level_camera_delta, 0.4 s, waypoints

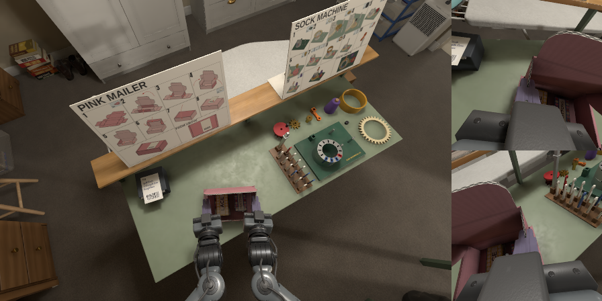R 111 803 117, 2 51 86, 100 3 -5, 2. L -73 804 107, -12 51 85, 99 -3 16, 2. Base. Head 0 68. Camera 944, 0 93 37, 100 0 0

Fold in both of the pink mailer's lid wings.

R501524478533500502498 L502524477533501502498 B500500500 E500500
